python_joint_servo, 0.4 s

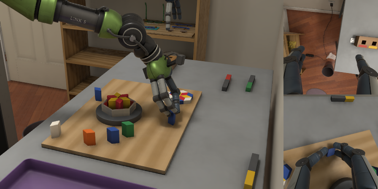R joints -29 17 55 9 -35 109, 607 1 56, 48 -31 -82, -19 -95 24, 14, tips 0 -15 146, 12 15 147, -12 16 146. L joints 51 25 64 27 -113 43, 433 584 147, 7 7 -99, 2 -100 -7, 126, tips 0 75 145, 12 -74 147, -12 -74 147. Torso joints 843. Camera 816 -798 491, -32 84 -43, 94 35 0
right.servo_j([-0.503, 0.297, 0.964, 0.162, -0.603, 1.903])
right.gripper.move(0.014)
right.move_thumb(0.000, -0.015, 0.146)
right.move_index(0.012, 0.015, 0.147)
right.move_middle(-0.012, 0.016, 0.146)
left.servo_j([0.895, 0.432, 1.118, 0.472, -1.977, 0.755])
left.gripper.move(0.126)
left.move_thumb(0.000, 0.075, 0.145)
left.move_index(0.012, -0.074, 0.147)
left.move_middle(-0.012, -0.074, 0.147)
torso.move(0.843)

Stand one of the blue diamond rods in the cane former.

right.servo_j([-0.505, 0.272, 1.047, 0.146, -0.661, 1.921])
right.gripper.move(0.007)
right.move_thumb(0.000, -0.012, 0.145)
right.move_index(0.012, 0.012, 0.146)
right.move_middle(-0.012, 0.013, 0.146)
left.servo_j([0.896, 0.431, 1.119, 0.472, -1.977, 0.755])
